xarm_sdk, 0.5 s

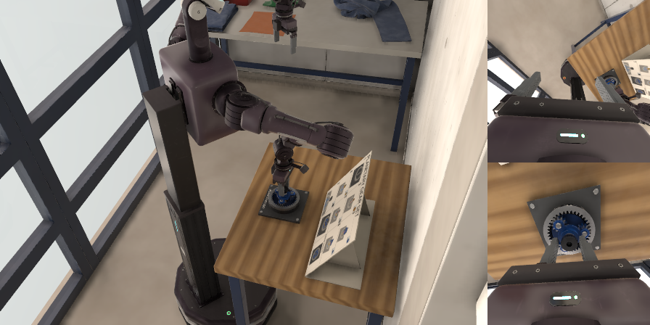R 241 -197 91, 0 0 -100, -81 -58 0, 41. L 485 162 480, 0 0 -100, 0 -100 0, 110. Base. Camera -434 -1274 1428, 31 66 -68, 87 -49 -7
right.set_servo_cartesian([240.9, -196.8, 91.3, -180.0, 0.0, -54.5])
right.set_gripper_position(319)
left.set_servo_cartesian([485.4, 162.5, 480.2, -179.9, 0.1, 0.0])
left.set_gripper_position(850)
base.move(0.0, 0.0, 0.0)

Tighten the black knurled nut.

right.set_servo_cartesian([241.0, -197.2, 91.8, -180.0, 0.1, -54.9])
right.set_gripper_position(157)
left.set_servo_cartesian([485.4, 162.2, 480.2, -179.9, 0.2, 0.0])
base.move(0.1, 0.0, 0.0)
